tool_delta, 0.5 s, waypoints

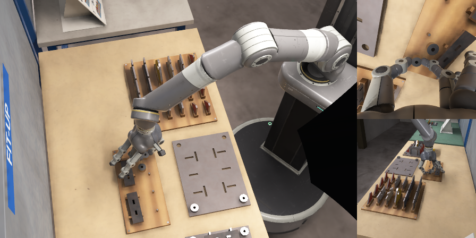R -79 1446 746, -4 100 -3, -82 -5 -58, 20, tips 0 -23 175, 30 118 162, 0 21 178, -30 117 164. Base. Camera 1477, 2 85 53, 100 -3 0

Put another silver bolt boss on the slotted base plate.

R503487461500501485485t500524489i500485510m500462481r500488508 B500500500
